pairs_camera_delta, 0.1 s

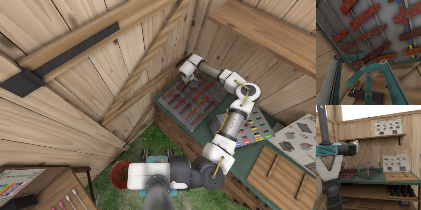R 257 -191 1109, 27 10 96, -95 -16 28, 44, tips 0 -19 200, -38 -22 122, -20 12 200. Base. Camera 1033, 0 -41 -91

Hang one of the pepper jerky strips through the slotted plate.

position x=-10 y=+7 z=-64 rotation rx=+0.4 ry=-1.4 rz=-4.3 grip=-15 thumb thumb_x=+0 thumb_y=+2 thumb_z=+0 index index_x=+0 index_y=+0 index_z=+0 middle middle_x=+3 middle_y=-3 middle_z=-1 | base forward=+0 left=+0 turn_left=+0.0
